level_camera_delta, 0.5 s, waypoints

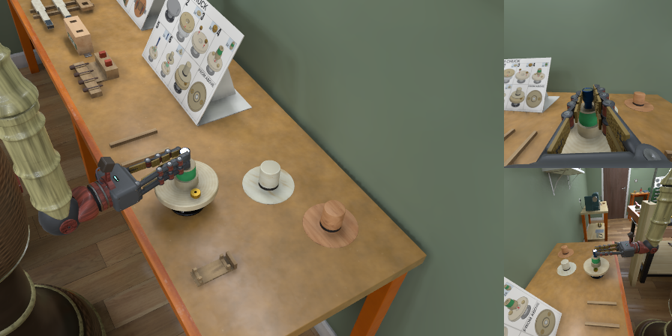R -127 779 785, 78 0 63, 63 -1 -77, 23. Camera 1790, 4 71 70, 100 -5 0

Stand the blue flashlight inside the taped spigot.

R500507501500500500491
